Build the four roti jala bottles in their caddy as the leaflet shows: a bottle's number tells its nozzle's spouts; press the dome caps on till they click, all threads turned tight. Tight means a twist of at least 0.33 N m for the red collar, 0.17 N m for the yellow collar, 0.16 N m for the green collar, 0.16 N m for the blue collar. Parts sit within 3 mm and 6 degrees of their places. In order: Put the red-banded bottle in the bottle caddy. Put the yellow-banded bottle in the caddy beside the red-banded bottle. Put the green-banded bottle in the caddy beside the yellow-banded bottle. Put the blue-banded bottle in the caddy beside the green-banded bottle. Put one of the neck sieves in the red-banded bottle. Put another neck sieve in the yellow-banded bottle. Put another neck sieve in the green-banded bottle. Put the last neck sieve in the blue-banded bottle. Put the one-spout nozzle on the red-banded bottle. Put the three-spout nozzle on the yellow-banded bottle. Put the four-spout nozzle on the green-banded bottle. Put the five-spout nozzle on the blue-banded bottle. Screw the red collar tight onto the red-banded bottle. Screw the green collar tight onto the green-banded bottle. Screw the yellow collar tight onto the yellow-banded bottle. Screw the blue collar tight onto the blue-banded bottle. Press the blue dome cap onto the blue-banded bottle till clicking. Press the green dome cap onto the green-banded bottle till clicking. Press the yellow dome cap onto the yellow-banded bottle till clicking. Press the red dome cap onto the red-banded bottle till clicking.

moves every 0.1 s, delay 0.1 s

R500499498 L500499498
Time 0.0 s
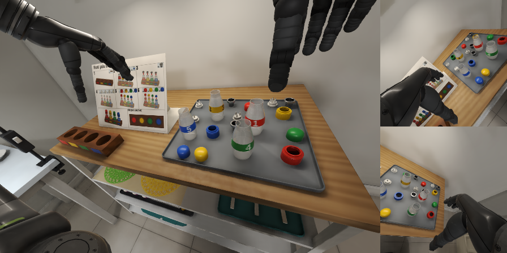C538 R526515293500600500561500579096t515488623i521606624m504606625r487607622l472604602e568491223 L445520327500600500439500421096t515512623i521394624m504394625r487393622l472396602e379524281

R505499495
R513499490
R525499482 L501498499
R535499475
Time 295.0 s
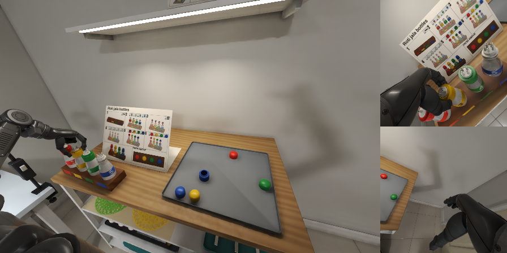C529 R593525278500600500563500578096t515488623i521606624m504606625r487607622l472604602e615526209 L361591372500600500457500410037t515480624i523428625m506428625r490457556l478458551e378561285

L503498498501446500500e492490467
L503498500501447500500
L502499501501449500500
L501499501500448500500
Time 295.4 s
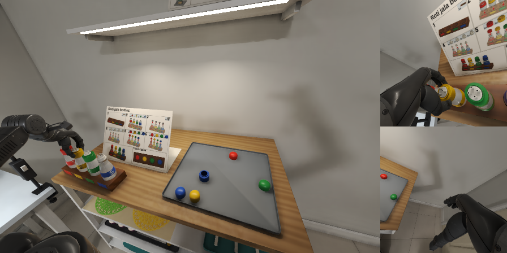C529 R594525278500600500563500578096t515488623i521606624m504606625r487607622l472604602e615526210 L361592372499600500525500403037t514480624i523428625m506428625r490457556l478458551e375559273

L501498500500445500500
L502498501500441500500
L502498501501438500500
L502499501500439500500t505467490m500516495
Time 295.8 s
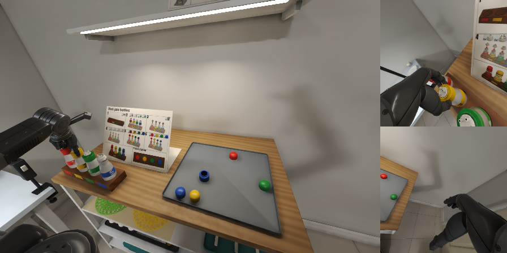C529 R594526278500600500563500578096t515488623i521606624m504606625r487607622l472604602e615526210 L361592372500600500583500444037t514480624i523428625m506428625r490457556l478458551e376551277

L501503500500457500500
L502508499499478500500
L501510498
L501512499499502500500
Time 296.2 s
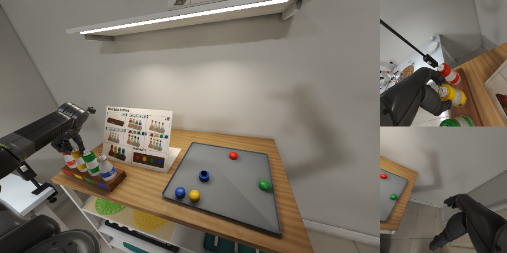C529 R593526278500600500563500578096t515488623i521606624m504606625r487607622l472604602e615526210 L361592372499600501600501490037t515480624i524428625m506428625r490457556l478458551e380551290

L501513500499521499500
L501512501498543499500
L501512500498559499500e486505456
L501512500498563499500e488515458
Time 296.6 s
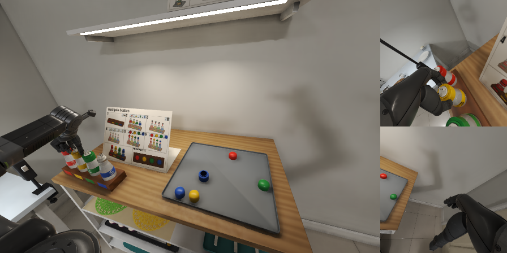C529 R593526279500600500563500578096t515488623i521606624m504606625r487607622l472604602e614526211 L360593373499600501591502458037t516480624i523428625m506428624r490457556l478458551e377550285

L501512500499561499500e491519468
L501512500499556499500e495518480
L501512500499553500500e498519492
L501512500499552500500e500522505
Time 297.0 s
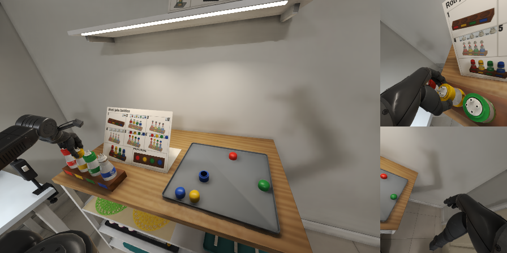C529 R593526279500600500563500578096t515488623i521606624m504606625r487607622l472604602e615526211 L361593373500600502537502407037t516480624i523428625m506428624r490457556l478458551e375555273

L501512500498552500500e503521516
L501512500498553500500
L500512500498555500500
L501512500499544500500
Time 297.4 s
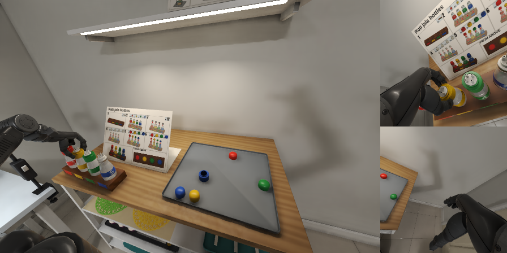C529 R593526279500600500563500578096t515488623i521606624m504606625r487607622l472604602e615526211 L361593373500600501471501404037t520480624i523428625m505429624r490457556l478458551e375561278

L501512500499525499500
L500511499499510500500
hold
hold
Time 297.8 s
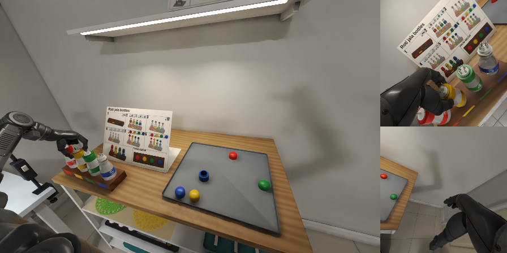C529 R593526279500600500563500578096t515488623i521606624m504606625r487607622l472604602e614526211 L361593373501600501444502417037t520480624i523428625m505430624r490457556l478458551e378561288

L499504500
L499497500499497500500
L499496500499480500500
L500497500500460500500
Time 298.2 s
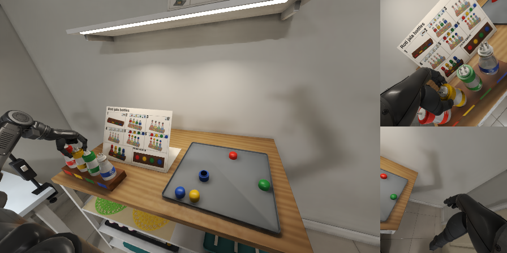C529 R593526279500600500563500578096t515488623i521606624m504606625r487607622l472604602e615526210 L361592372500600500447500415037t518481624i523428625m506429625r490457556l478458551e379561287

L502497498501449500500
L503497498501447500500e493487467
L503498499501448500500
L502499501500447500500t503467490i498517496e500485494
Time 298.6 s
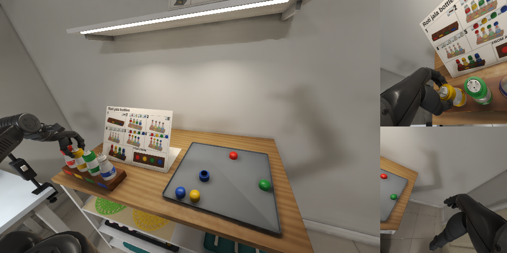C529 R594525278500600500563500578096t515488623i521606624m504606625r487607622l472604602e615526210 L361591372499600500508500400037t517480624i523428625m506429625r490457556l478458551e375558274

L502499502500451500500
L504498506497466502500
L505497511493484504500
L506497515488496505500
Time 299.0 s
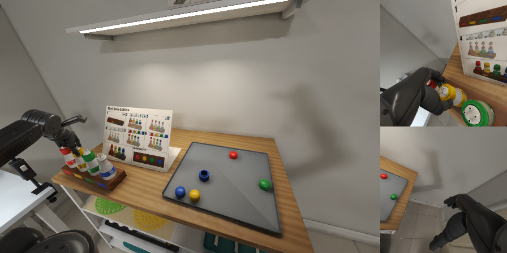C529 R593525278500600500563500578096t515488623i521606624m504606625r487607622l472604602e615526210 L361591373498600498558499419037t519480624i523428625m506429625r490457556l478458551e376552274

L507498517484500506500
L509500518482500507500
L509501518482500507500
L508505516483500507500t503467490i498518495m500516494
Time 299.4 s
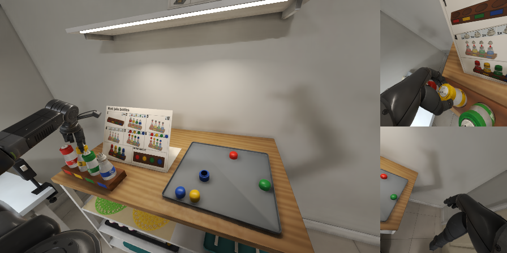C529 R593525278500600500563500578096t515488623i521606624m504606625r487607622l472604602e615526210 L363591378491597477560487421037t519480624i523428625m506428625r490457556l478458551e380550289

L507509513485500506500
L505509508490500504500
L503508504495502501500
L501507501497513496500
